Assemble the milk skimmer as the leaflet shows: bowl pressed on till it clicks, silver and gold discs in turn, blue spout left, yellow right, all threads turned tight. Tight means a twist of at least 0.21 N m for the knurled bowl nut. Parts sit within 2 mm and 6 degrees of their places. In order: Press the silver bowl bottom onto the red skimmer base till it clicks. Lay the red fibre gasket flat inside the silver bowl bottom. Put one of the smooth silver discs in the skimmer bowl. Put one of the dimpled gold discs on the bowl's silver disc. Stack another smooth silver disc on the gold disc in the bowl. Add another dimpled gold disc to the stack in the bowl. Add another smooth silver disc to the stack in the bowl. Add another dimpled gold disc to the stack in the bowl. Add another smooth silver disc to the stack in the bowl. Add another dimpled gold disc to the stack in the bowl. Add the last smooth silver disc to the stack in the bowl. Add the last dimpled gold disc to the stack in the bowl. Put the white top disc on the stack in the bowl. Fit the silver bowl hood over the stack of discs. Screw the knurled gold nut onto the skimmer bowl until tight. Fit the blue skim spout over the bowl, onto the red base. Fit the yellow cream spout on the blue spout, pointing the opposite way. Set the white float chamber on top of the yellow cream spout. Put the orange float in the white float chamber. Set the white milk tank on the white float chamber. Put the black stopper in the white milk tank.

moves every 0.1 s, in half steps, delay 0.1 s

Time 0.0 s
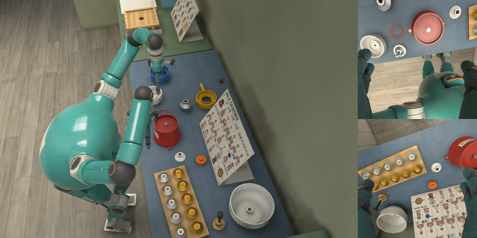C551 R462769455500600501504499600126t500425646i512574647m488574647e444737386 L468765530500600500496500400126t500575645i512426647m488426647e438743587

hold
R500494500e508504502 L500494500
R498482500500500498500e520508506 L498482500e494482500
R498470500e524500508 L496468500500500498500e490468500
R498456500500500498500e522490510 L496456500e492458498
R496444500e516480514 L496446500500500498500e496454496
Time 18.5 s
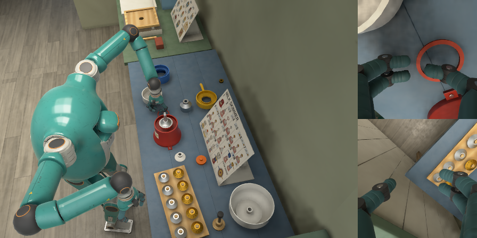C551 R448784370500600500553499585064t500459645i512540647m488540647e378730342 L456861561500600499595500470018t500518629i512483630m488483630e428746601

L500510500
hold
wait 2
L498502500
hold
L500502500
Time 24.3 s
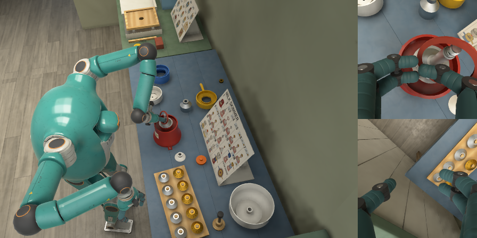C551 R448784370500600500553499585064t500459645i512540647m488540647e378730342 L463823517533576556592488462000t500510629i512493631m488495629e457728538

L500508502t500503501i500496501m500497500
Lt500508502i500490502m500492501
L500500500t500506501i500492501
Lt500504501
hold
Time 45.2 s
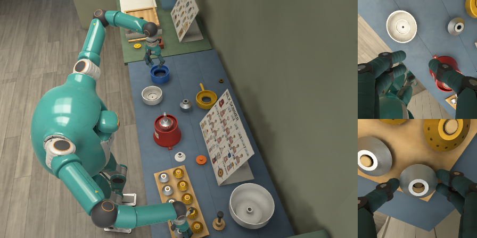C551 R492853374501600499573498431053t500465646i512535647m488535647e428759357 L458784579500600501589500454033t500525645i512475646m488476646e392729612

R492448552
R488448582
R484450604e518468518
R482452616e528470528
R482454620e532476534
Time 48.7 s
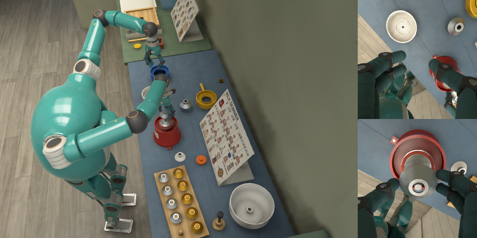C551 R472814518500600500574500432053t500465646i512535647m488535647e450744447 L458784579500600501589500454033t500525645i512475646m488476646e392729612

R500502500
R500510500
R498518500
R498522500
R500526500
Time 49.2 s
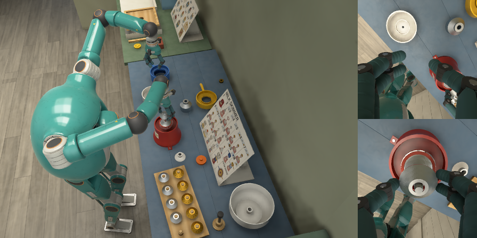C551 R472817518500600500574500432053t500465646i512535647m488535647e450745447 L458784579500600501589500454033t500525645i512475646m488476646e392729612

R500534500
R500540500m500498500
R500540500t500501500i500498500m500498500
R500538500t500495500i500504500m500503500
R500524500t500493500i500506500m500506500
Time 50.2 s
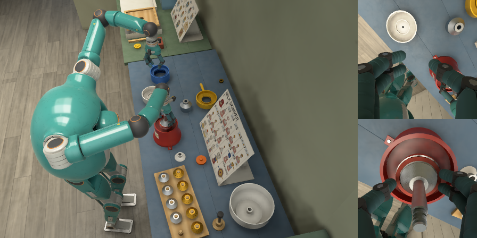C551 R472829518500600500574500432063t500460646i512539647m488539647e450753448 L458784579500600501589500454033t500525645i512475646m488476646e392729612

R496458490500498500500
R494452462500494500500e512458456
R492458428500490500500e518456424
R500476398500488500500e520466398
R508496382500488500500
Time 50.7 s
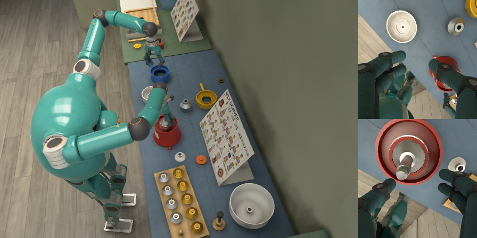C551 R471819507501600500577499436063t500459646i512539647m488539647e453745438 L458784580500600500589500454033t500525645i512475646m488476646e392729612

R514512376498488502500
R520514376498488502500
R522518378498488500500e494500392
R524518380500488500500e486500396
R526520380500488500500e480504402
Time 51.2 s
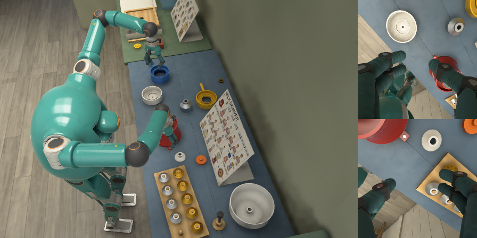C551 R475822474501600500584499446063t500459646i512539647m488539647e454743407 L458784579500600500589500454033t500526645i512475646m488476646e392729612

R530518380500488500500e472506408
R530522382498488502500e470510416
R532522382498488500500e468510422
R534524382500488500500e466512428
R538522384500488500500e464510436
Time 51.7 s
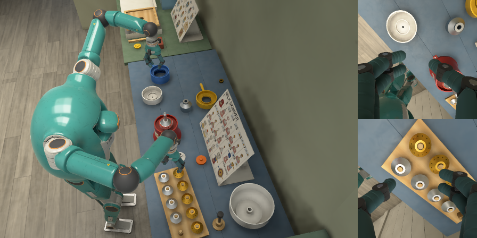C551 R484828441501600500590499456063t500459646i512539647m488539647e447745382 L458784579500600501589500454033t500525645i512475646m488476646e392729612

R540522384500490500500e466512446
R538526386500490500500e470516454
R542526386500488498500e474516460
R546526388500488498500
R548526390498488498500
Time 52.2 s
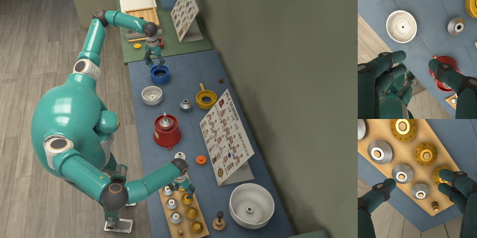C551 R493833412501600500593499464063t500459646i512539647m488539647e438748368 L458784579500600501589500454033t500526645i512475646m488476646e392729612

R552526392498488498500
R552530400500488500500
R550532416500488500500
R542532442498490498500
R532532468
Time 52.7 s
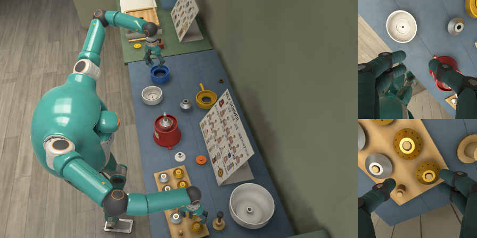C551 R507842383501600500597499476063t500459646i512539647m488539647e437757366 L458784579500600501589500454033t500525645i512475646m488476646e392729612

R516520488500498498500
R506506498500498498500
hold
hold
R500518500
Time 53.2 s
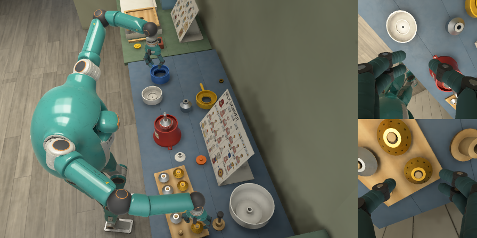C551 R510846380502600500597498478063t500459646i512539647m488539647e439762369 L458784579500600501589500454033t500526645i512475646m488476646e392729612

R502534498e506514512
R500540498
R502534498
R500536500
R502532500t500504500i500496500m500496500
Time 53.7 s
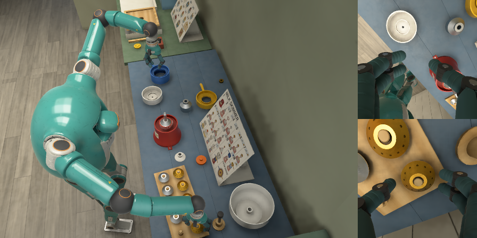C551 R510854380502600500597498478063t500459646i512539647m488539647e441766372 L458784579500600501589500454033t500525645i512475646m488476646e392729612

R502520500t500505500i500495500m500495500
R500508500t500505500i500495500m500495500
Rt500501500i500499500m500499500
Rt500502500i500499500m500499500
Ri500499500m500499500
hold
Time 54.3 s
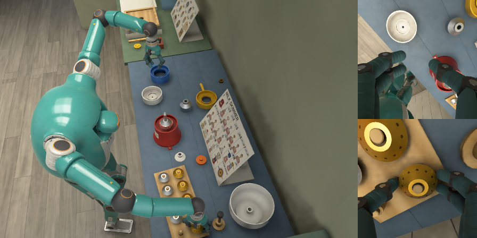C551 R511858380502600500597498478054t500464646i512535647m488535647e441769373 L458784579500600501589500454033t500526645i512475646m488476646e392729612

R500492500m500498500
R500486500i500499500
R500488500
Rt500502500
Ri500499500
hold
R500496500
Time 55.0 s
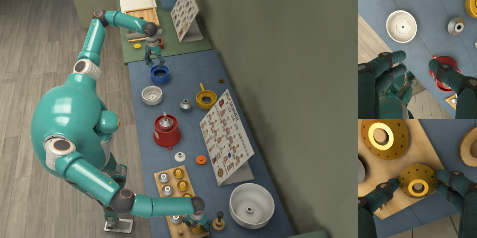C551 R510856380502600500597498478053t500464646i512534647m488535647e441768373 L458784579500600501589500454033t500525645i512475646m488476646e392729612

R500482500
R500464504
R494452524500504500500
R484448546500508500500
R476448576500510502500e498452494
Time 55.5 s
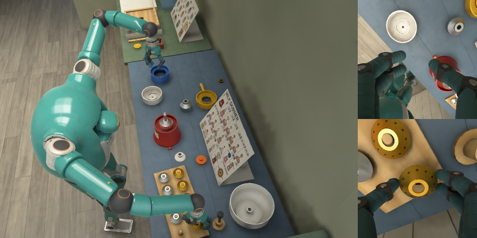C551 R510851381502600500597498477053t500465646i512534647m488535647e440763370 L458784579500600501589500454033t500525645i512475646m488476646e392729612

R470452600500510502500e504452504
R468454612500512502500e510460512
R466454614500512502500e512466520
R466456616500512502500e516468528
R468456616500512500500e520470536
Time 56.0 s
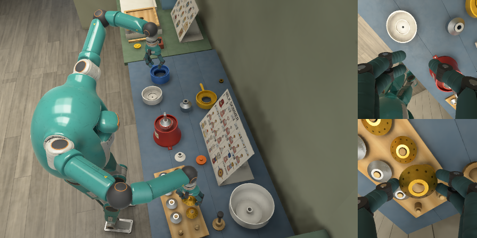C551 R504837405502600499595498468053t500465646i512534647m488535647e441752372 L458784579500600501589500454033t500525645i512475646m488476646e392730612

R466462616500512502500e524476544
R468456616502512502500e524474550
R466458616502512502500
R466460614500512502500
R466462616500512500500
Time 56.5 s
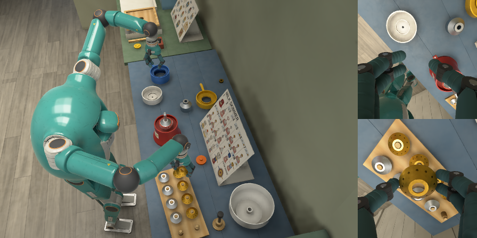C551 R495825437501600500590499457053t500465646i512534647m488535647e447744384 L458784579500600501589500454033t500525645i512475646m488476646e392729612

R466460618500512500500
R468460618500512502500e520476584
R468462616502512502500e514474590
R468464616502512500500
R468462618500512500500
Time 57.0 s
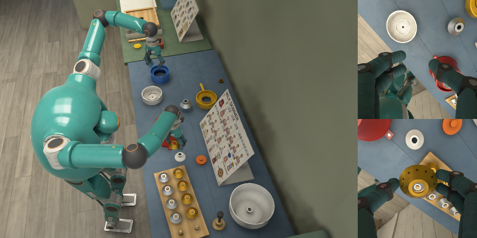C551 R485814472500600500584500446053t500465646i512534647m488535647e453739406 L458784579500600501589500454033t500525645i512475646m488476646e392729612

R466468618500512500500
R466468620500512500500
R466474618500512500500
R468486614502512500500e478496606
R476514586502510500500
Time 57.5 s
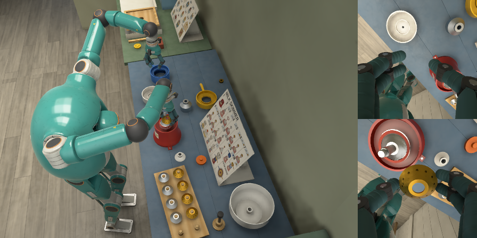C551 R476805504500600499578500437053t500465646i512534647m488535647e452736434 L458784579500600501589500454033t500526645i512475646m488476646e392729612

R486538554500508498500
R494546524
R500538506
R500522500502500500500
R498508500
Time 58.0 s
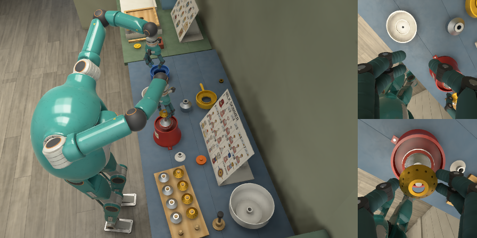C551 R472813518500600500574499432053t500465646i512534647m488535647e449741447 L458784579500600501589500454033t500526645i512475646m488476646e392729612

hold
hold
R502510500
R504520500
R504526500
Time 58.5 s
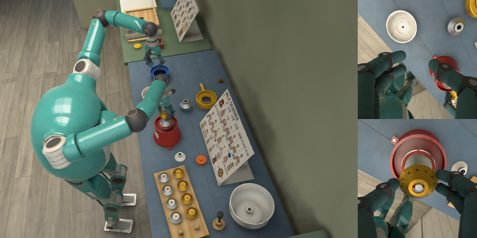C551 R472815518500600500574500432053t500465646i512534647m488535647e450742447 L458784579500600501589500454033t500526645i512475646m488476646e392729612

R502526500
R500532498
R500540498i500498500m500498500
R500544500
R500540502t500496500i500504500m500504500
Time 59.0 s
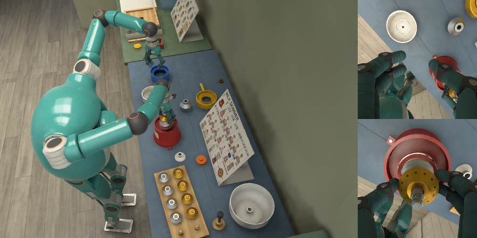C551 R473824518500600500574500432051t500466646i512533647m488533647e450747448 L458784579500600501589500454033t500526645i512475646m488476646e392729612

R500524500t500494500i500506500m500506500
R500508500i500506500
hold
hold
hold
R496484494t500499500i500501500m500501500
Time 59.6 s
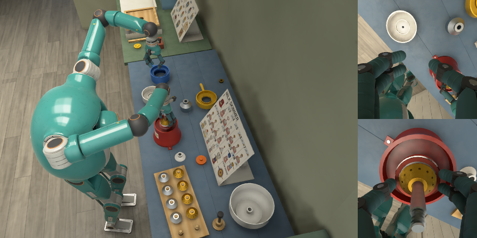C551 R472829518500600500574500432062t500460646i512539647m488539647e450751448 L458784579500600501589500454033t500526645i512475646m488476646e392729612

R492468482e506468478
R486470452e514460450
R480486422e520466420
R482500396e520474400
R490508384e516480392
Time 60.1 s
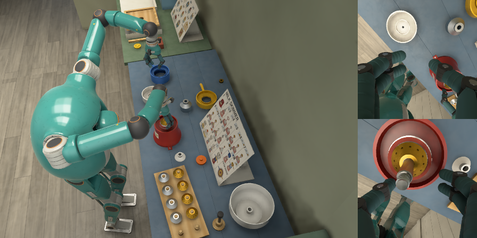C551 R470824508501600500574500433063t500459646i512539647m488539647e453744437 L458784580500600500589500454033t500525645i512475646m488476646e392729612

R496512380
R498516380
R502516382498502500500
R504518382e484494400
R508518382e476494402
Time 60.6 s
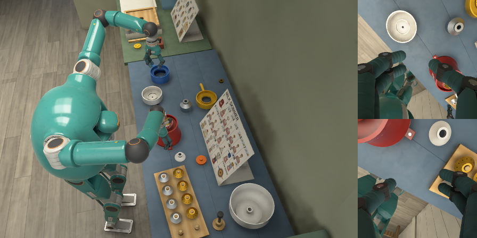C551 R468827476501600500573499432063t500459646i512539647m488539647e454741407 L458784579500600500589500454033t500525645i512475646m488476646e392730612

R510518382e470498404
R512518382e466502406
R514520384e462504412
R516520384e458504418
R520518384e454504424
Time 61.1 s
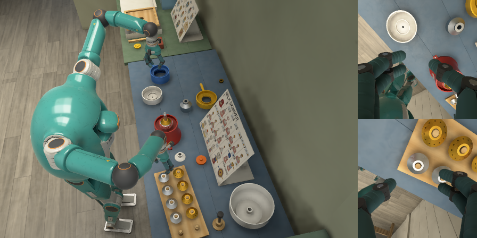C551 R471831447501600500573499432063t500459646i512539647m488539647e445740381 L458784579500600501589500454033t500525645i512475646m488476646e392729612

R520522386e454508432
R524520386e454508440
R530522388e458510448
R532524390e464512458
R534526400e474514470
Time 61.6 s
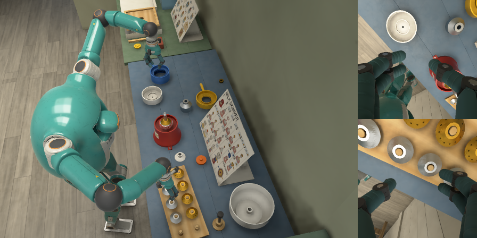C551 R477837412501600499573499432063t500459646i512539647m488539647e433742363 L458784579500600500589500454033t500525645i512475646m488476646e392729612

R538526414
R532530442500500498500
R524530468
R512520486
hold
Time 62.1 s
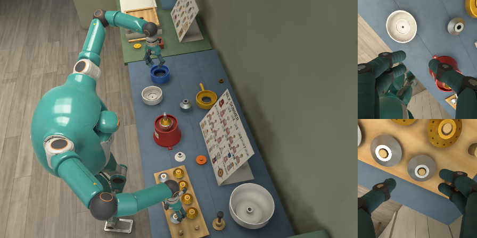C551 R485845392501600499573499432063t500459646i512539647m488539647e430748359 L458784579500600501589500454033t500525645i512475646m488476646e392730612

hold
hold
R502516502
R506532502
R504538500
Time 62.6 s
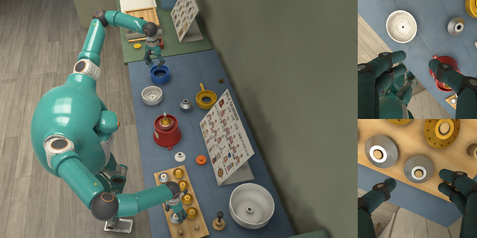C551 R486847392501600499573498432063t500459646i512539647m488539647e430749359 L458784579500600501589500454033t500525645i512475646m488476646e392729612

R504536498
R502534500
R500530500t500504500i500496500m500496500
R500518500t500505500i500495500m500495500
R500508500t500505500i500495500m500495500
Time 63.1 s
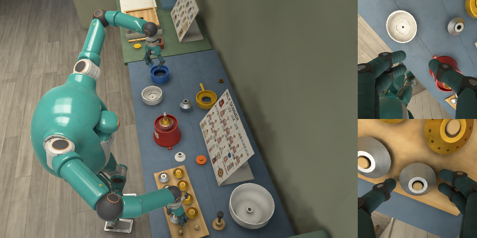C551 R487857392501600499573499432062t500460646i512539647m488539647e433755361 L458784579500600501589500454033t500525645i512475646m488476646e392730612

Rt500501500i500499500m500499500
Rt500502500i500499500m500499500
Ri500499500m500498500
R500498500
R500492500
R500486500t500502499i500498499
R500490500
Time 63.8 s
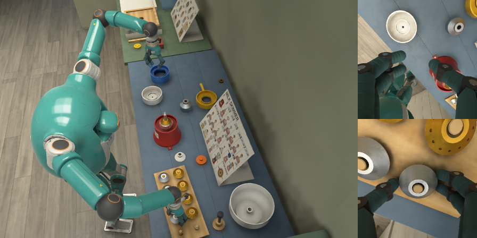C551 R487857392501600499573498432054t500464646i512535647m488535647e433755361 L458784579500600501589500454033t500525645i512475646m488476646e392730612

Ri500499500
R500500500
hold
R500496500
R500482500e500482500
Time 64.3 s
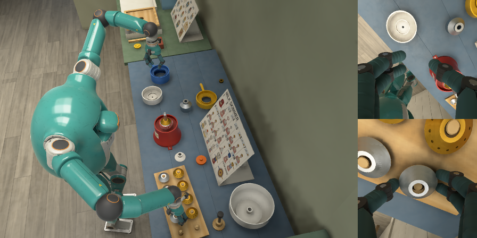C551 R487856392501600499573498432053t500465645i512534647m488535647e432754361 L458784579500600501589500454033t500526645i512475646m488476646e392730612

R500464504
R498452522
R494446544
R490446576498500502500
R488448600
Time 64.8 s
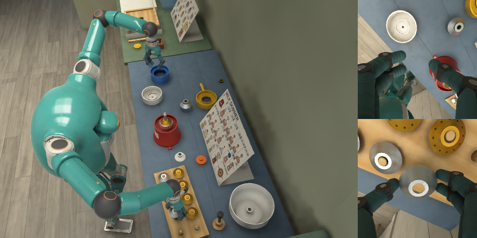C551 R486846397502600499573498432053t500465645i512534647m488535647e432748361 L458784579500600501589500454033t500525645i512475646m488476646e392730612

R488450612e534472548
R486450616e538470556
R486450618
R484458616498500502500
R488454616
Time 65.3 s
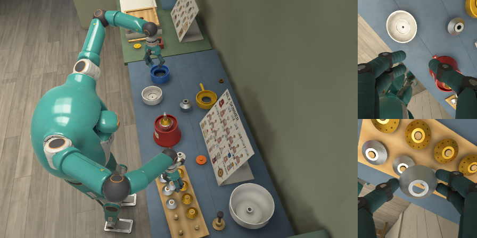C551 R483832427501600498573498432053t500465645i512534647m488535647e441741374 L458784579500600501589500454033t500525645i512475646m488476646e392729612

R486454618500500502500e534476580
R486454618
R488454618
R488458616
R488458616e518482598
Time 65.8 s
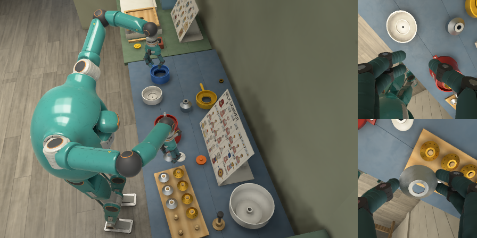C551 R480821456500600498573498432053t500465645i512534647m488535647e450736396 L458784579500600501589500454033t500526645i512475646m488476646e392729612

R486458618500498500500
R486460620
R488460622500500500500
R486464622
R486470620500500500500e482500620
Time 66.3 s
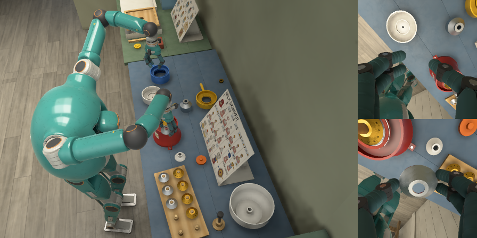C551 R476809491499600497574499432053t500465645i512534647m488535647e453733423 L458784579500600501589500454033t500526645i512475646m488476646e392729612

R488482614e474508618
R490512586500500500500e478524592
R494540554e486534560
R500548524e498532528
R502538506
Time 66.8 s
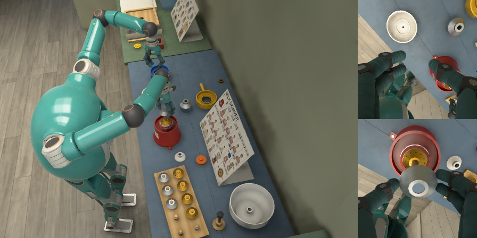C551 R473809517498600496573499432053t500465645i512534647m488535647e448737450 L458784580500600501589500454033t500525645i512475646m488476646e392729612

R500524500
hold
hold
hold
R500510498
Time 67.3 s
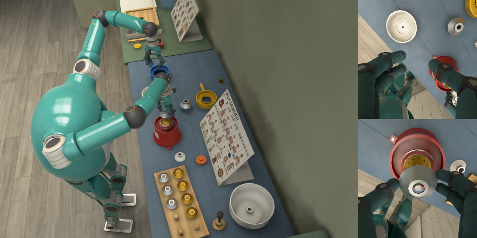C551 R473814518499600497574499432053t500465645i512534647m488535647e448740451 L458784579500600501589500454033t500526645i512475646m488476646e392729612

R498520498
R498524498
R500526500
R500532500
R500540498
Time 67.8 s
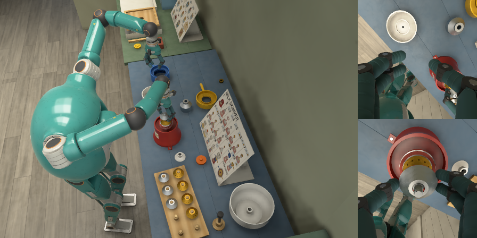C551 R472819518499600497573499432053t500465645i512534647m488535647e449743451 L458784579500600501589500454033t500526645i512475646m488476646e392729612

R500544498
R500540500t500501500
R500524500m500499500
R500510500t500499500i500501500m500501500
Rt500498500i500503500m500503500
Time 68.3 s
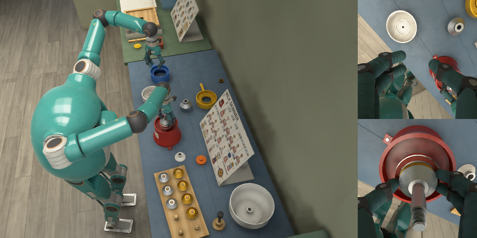C551 R472829518499600497574499432053t500464645i512534647m488535647e449749451 L458784579500600501589500454033t500526645i512475646m488476646e392729612

Rt500496500i500504500m500504500
Rt500496500i500504500m500504500
Ri500503500
R500496500t500498500i500503500
R498480498i500502500
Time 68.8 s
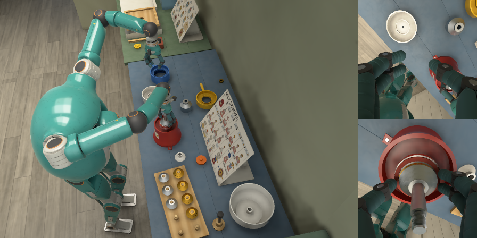C551 R472829518499600497574499432061t500460645i512538647m488539647e449749451 L458784579500600501589500454033t500526645i512475646m488476646e392729612

R496460492500498500500t500499500e502468490
R492452464500492500500e510452462
R490458434500490500500e518450428
R496478404500488502500e524464402
R504498386500488502500e522478390
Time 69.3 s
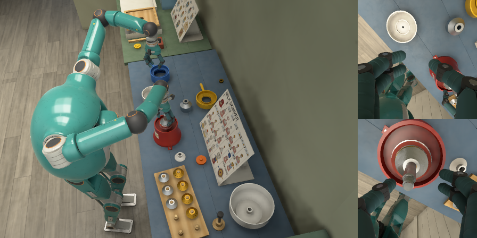C551 R471820510500600497577498436063t500459645i512540647m488539647e451740442 L458784580500600500589500454033t500526645i512475646m488476646e392729612

R512512378500488500500e514488386
R516516380500486500500e506494390
R520518382500486502500e498500394
R524522382500486502500e492506398
R526522384500488500500e486506402
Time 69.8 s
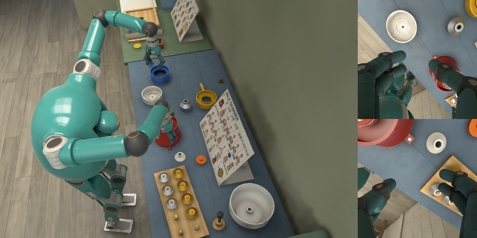C551 R474822478500600498584499446063t500459645i512540647m488539647e454737412 L458784579500600500589500454033t500526645i512475646m488476646e392729612

R528526384500488500500e482510408
R530526386500486500500e478512412
R532524386500486500500e474512420
R534526388502486500500e472516426
R540526388502488500500e470516434
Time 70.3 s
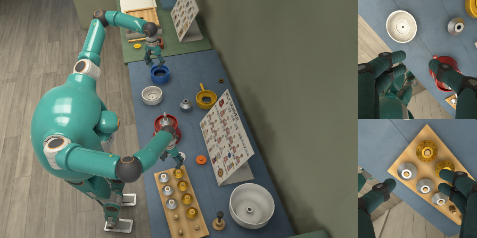C551 R481828450500600498590499456063t500459645i512540647m488539647e448740387 L458784579500600500589500454033t500526645i512475646m488476646e392730612

R540528388500488500500
R542528390500486498500
R546530394500486498500
R550530396500488498500
R552532406500488498500
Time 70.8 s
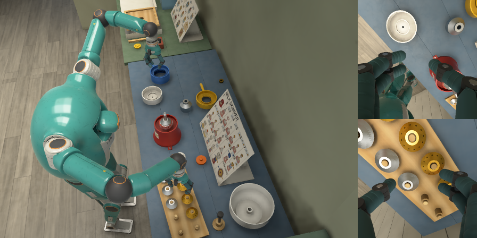C551 R493836416501600499595499468063t500459645i512540647m488539647e441746372 L458784579500600501589500454033t500526645i512475646m488476646e392729612

R550532420500488498500e502528498
R540534446500490500500
R530532472500494498500
R514522490
R506506496
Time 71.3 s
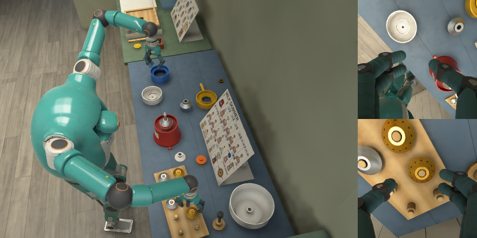C551 R504845398501600500597499477063t500459645i512540647m488539647e441754371 L458784579500600501589500454033t500525645i512475646m488476646e392729612

hold
hold
R500516502
R502532502
R502538500
